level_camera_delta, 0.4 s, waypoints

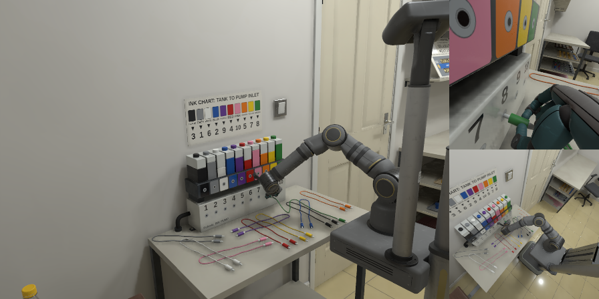R 180 633 1428, -32 80 51, 85 0 53, 0, tips 14 31 90, 15 51 92, 5 38 53. Base. Camera 696, -1 26 96, 100 5 0

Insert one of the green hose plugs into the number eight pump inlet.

R492499506500500500499t504521485i505479485m500500500 B500500500
